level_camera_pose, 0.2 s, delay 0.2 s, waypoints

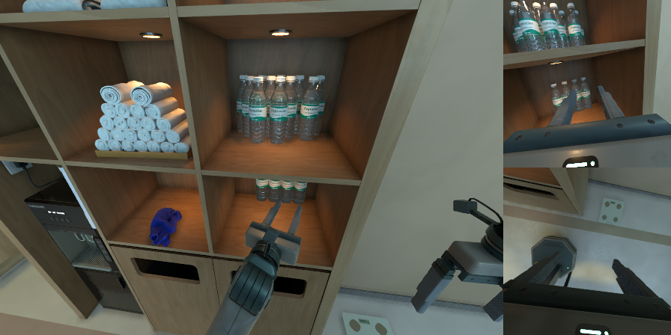R 413 435 198, 0 100 0, 99 0 -10, 128. L 111 384 445, 43 0 90, 90 0 -43, 53. Base. Head 6 29. Camera 1509, 0 48 88, 100 0 0
R603609300500600500599500490128 L528596361543500590590500457053 B500500500 E500500

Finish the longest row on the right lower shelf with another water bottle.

L535582351553500585585500447053
